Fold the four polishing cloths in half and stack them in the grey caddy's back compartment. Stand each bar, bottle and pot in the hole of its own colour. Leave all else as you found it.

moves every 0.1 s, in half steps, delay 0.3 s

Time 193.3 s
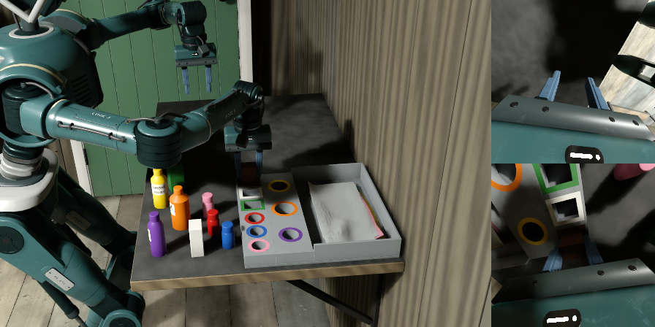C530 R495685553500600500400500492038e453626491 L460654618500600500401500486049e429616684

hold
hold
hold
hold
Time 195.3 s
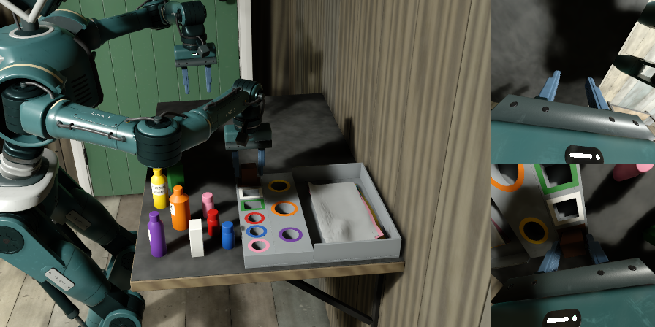C530 R495683553500600500400500492049e453625491 L460654618500600500401500486049e429616684

R484476469500524500500
R481484458498532501500
R477492452498536501500
R475494451500538500500
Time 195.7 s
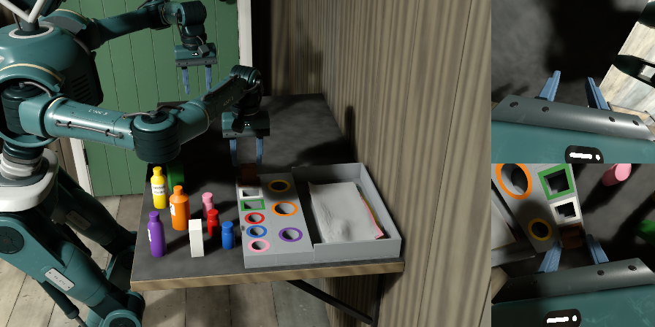C530 R494674551500600499400500498049e452622489 L460654618500600500401500486049e429616684

R472496449501538502500
R474496449501536502500e470494456
R474496449500538500500e465490453
R475494451500538500500
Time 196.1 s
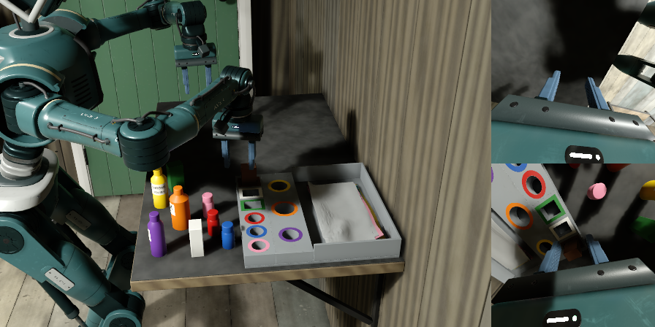C530 R489672541500600499403500524049e447621479 L460654618500600500401500486049e429616684

R475494451500538500500
R475496451498538501500
R474496449498538501500
R474494449500538500500
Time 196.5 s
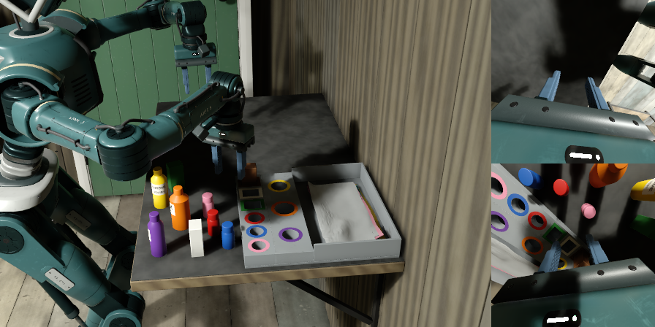C530 R484671530500600499413500549049e440620470 L460654618500600500401500486049e429616684

R474494449500538500503
R474496449501538502500
R475496451501538502500
R475494451500538500500
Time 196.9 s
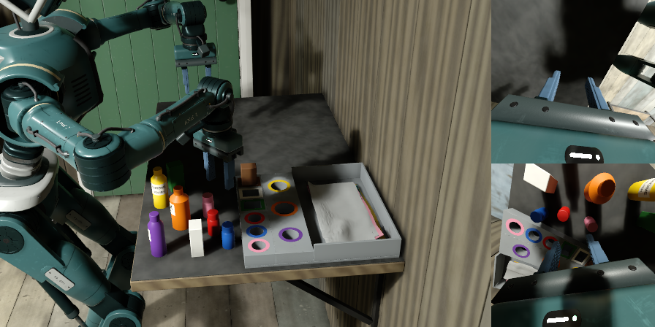C530 R479669520500600499430501572049e432620461 L460654618500600500401500486049e429616684

R474494449498538501500
R474496449498536501500
R475496453500536500500
R478494456500534500500
